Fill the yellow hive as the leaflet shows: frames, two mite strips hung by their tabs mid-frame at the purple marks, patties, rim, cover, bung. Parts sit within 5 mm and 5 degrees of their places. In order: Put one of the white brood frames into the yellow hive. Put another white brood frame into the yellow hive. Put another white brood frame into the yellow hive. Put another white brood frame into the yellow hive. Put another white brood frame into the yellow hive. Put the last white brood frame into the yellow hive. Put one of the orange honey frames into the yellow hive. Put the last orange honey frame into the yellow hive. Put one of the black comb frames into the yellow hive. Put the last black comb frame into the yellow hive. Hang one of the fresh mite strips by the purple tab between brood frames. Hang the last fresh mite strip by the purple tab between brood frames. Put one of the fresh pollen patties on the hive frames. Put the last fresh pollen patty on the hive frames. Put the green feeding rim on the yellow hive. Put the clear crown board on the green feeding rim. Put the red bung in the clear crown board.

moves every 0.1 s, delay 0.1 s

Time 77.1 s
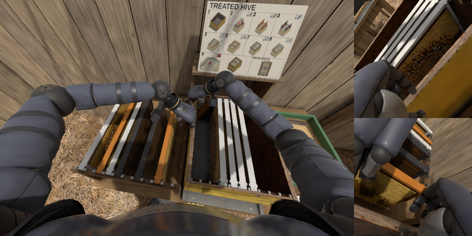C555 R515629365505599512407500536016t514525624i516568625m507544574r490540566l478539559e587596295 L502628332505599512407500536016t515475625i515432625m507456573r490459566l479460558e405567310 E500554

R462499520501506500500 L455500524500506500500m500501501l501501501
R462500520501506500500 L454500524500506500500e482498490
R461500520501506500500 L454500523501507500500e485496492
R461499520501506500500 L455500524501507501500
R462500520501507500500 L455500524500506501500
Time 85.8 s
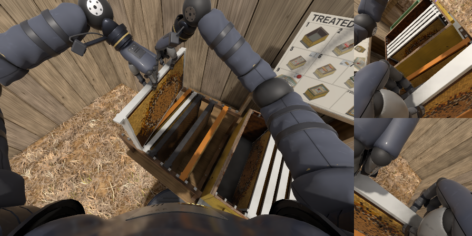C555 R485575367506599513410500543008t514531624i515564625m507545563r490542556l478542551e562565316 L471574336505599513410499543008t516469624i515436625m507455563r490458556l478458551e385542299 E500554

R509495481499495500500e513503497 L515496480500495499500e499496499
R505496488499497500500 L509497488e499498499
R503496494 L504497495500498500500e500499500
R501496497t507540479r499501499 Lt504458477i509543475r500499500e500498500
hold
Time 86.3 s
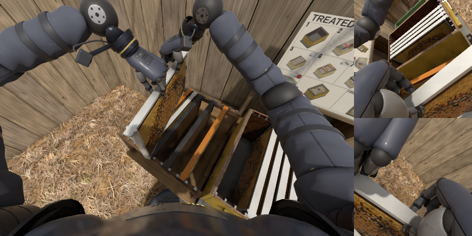C555 R489574361505599513407500537008t514531624i516564625m507545563r490542556l478542551e569567315 L477574328504599512407500537008t516469624i515436625m507455563r490457556l478458551e385541298 E500554

L501498499
hold
B500500495
B500500486
B500500475
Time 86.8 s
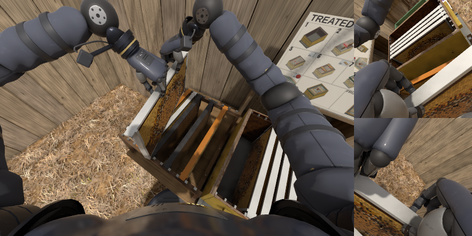C555 R489574361506599513407500537008t515531624i516564625m507545563r489543556l478542551e569567315 L477574328504599512407500536008t516469624i516436625m507455563r490457556l478458551e385541298 E500554

B500500464
L503497500 B500500455
R502496498 B500500447
R502496498 B500500439
B500500432
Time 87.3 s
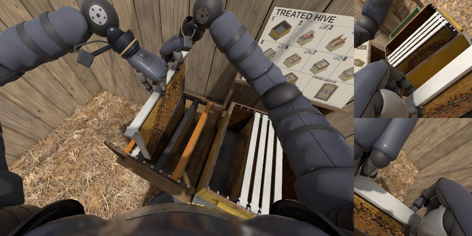C555 R490574361505599513407500537008t515531624i516564625m507545563r489543556l478542551e567567316 L477574328504599512407500536008t516468624i516436625m507455563r490457556l478458551e383541296 E500554

L502497499 B500500427
B500500424
B500500421
B500500419
B500500419
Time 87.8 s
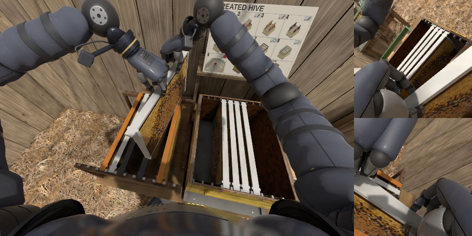C555 R490574361505599513407500537008t515531624i516564625m507545563r489543556l478542551e566567317 L477574328504599512407500536008t516468624i516436625m507455563r490457556l478458551e383541295 E500554

B500500421
B500500423
B500500427
B500500433
B500500440
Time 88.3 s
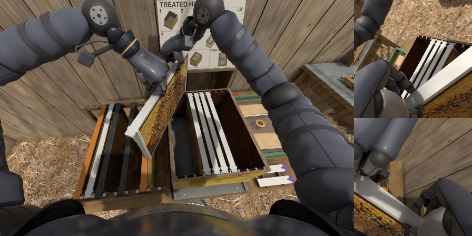C555 R490574361505599513407500537008t515531624i516564625m507545563r489543556l478542551e567567316 L477574328504599512407500536008t516468624i516436625m507455563r490457556l478458551e383541296 E500554

B500500447
B500500455
L499496499 B500500465
R498497497 B500500475
B500500485
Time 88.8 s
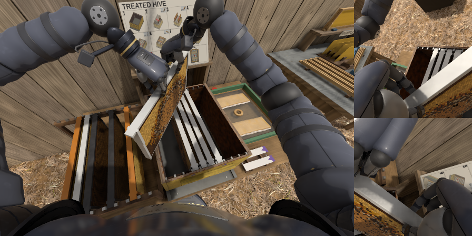C555 R490574361505599513407500538008t515531624i516564625m507545563r489543556l478542551e568567315 L477574328504599512407500537008t516468624i516436625m507455563r490457556l478458551e384541298 E500554

R496496497 L498497498t503458478
hold
hold
hold
hold
